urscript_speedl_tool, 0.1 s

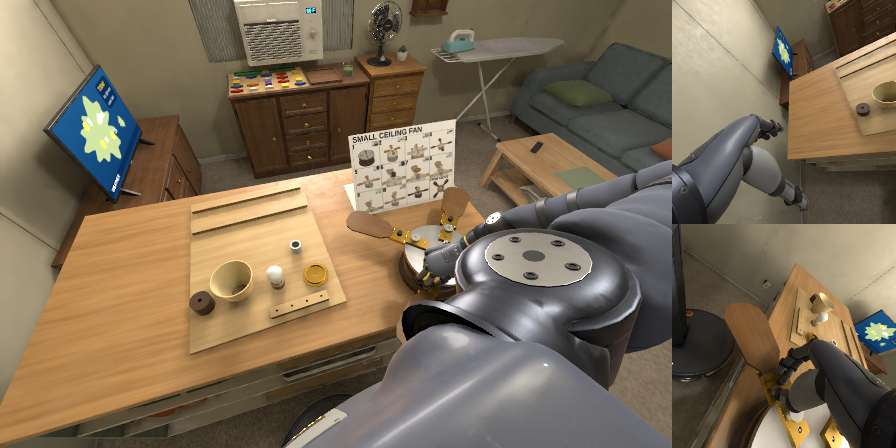R 256 624 311, 0 100 0, -99 0 -16, 17, tips 15 32 124, 24 63 125, 6 65 125, -10 43 57, -22 41 51. L -465 277 -37, 0 100 0, 64 0 -77, 96, tips 15 12 123, 21 -106 124, 4 -106 125, -13 -107 122, -28 -104 102. Base. Head -40 50. Camera 761, 0 77 64, 100 0 0

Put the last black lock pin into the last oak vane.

speedl(in_tool([0.000, 0.000, 0.000, 0.00, 0.00, 0.00]), a=5) # right
rq_move(187) # right
set_thumb([-0.001, -0.010, 0.000]) # right
set_index([0.000, -0.010, 0.000]) # right
set_middle([0.000, -0.011, 0.000]) # right
set_ring([0.001, 0.004, 0.036]) # right
set_little([0.012, -0.015, 0.034]) # right
speedl(in_tool([0.000, 0.000, 0.000, 0.00, 0.00, 0.00]), a=5) # left
rq_move(0) # left
set_thumb([0.000, 0.000, 0.000]) # left
set_index([0.000, 0.000, 0.000]) # left
set_middle([0.000, 0.000, 0.000]) # left
set_ring([0.000, 0.000, 0.000]) # left
set_little([0.000, 0.000, 0.000]) # left
set_base([0.000, 0.000, 0.00])
set_head([0.00, 0.00])
